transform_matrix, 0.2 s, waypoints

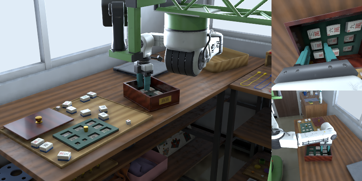R 756 -305 54, 0 0 -100, -96 27 0, 48. Base. Camera -253 926 675, 60 -70 -38, -76 -65 -1
matrix: -0.267 -0.964 0.003 0.756 -0.964 0.267 -0.001 -0.305 0.000 -0.003 -1.000 0.054; gripper: 0.048
base: 0.000 0.000 0.000

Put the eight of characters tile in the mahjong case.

matrix: 0.061 -0.998 -0.001 0.780 -0.998 -0.061 -0.001 -0.261 0.001 0.001 -1.000 0.109
